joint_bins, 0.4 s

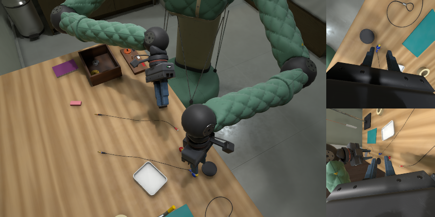R joints 72 27 -73 112 -147 70 -65, 816 107 952, 72 39 -57, -18 -68 -71, 22. L joints 69 34 -58 80 -124 104 -71, 953 283 871, 14 17 -98, 96 -28 8, 34. Torso joints 564. Camera 1261 279 1592, -54 -20 -82, -36 93 0

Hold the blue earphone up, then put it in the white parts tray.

133 126 120 124 123 125 112 51 129 125 121 119 131 130 108 80 128
